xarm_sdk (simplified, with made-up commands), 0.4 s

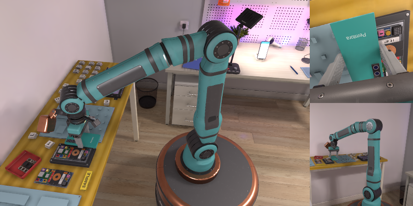R 544 301 58, 4 0 -100, -19 98 0, 65. Camera 63 769 809, 24 -70 -67, -95 -32 0
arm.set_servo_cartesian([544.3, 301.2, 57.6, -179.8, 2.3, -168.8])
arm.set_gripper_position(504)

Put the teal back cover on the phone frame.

arm.set_servo_cartesian([564.6, 359.7, 46.2, -180.1, 0.4, -168.8])
arm.set_gripper_position(428)
